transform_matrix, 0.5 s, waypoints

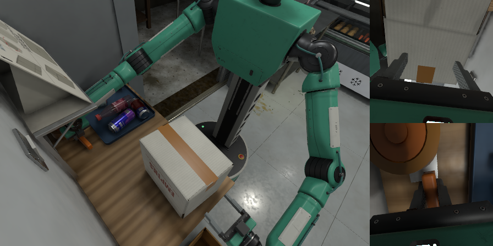R 786 -389 825, 4 -27 -96, -100 -6 -2, 22. L 604 305 961, -11 -99 0, 99 -11 0, 90. Base. Camera 856 300 1667, -48 -37 -79, -69 72 9
right matrix: 0.055 -0.998 0.040 0.786 -0.962 -0.063 -0.267 -0.389 0.269 -0.024 -0.963 0.825; gripper: 0.022
left matrix: 0.002 0.994 -0.109 0.604 -0.002 -0.109 -0.994 0.305 -1.000 0.002 0.002 0.961; gripper: 0.090
base: 0.000 0.000 0.000

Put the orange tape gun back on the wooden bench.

right matrix: 0.061 -0.998 0.021 0.785 -0.956 -0.065 -0.287 -0.390 0.288 -0.002 -0.958 0.820; gripper: 0.000
left matrix: 0.003 0.994 -0.110 0.603 -0.002 -0.109 -0.994 0.305 -1.000 0.003 0.001 0.961
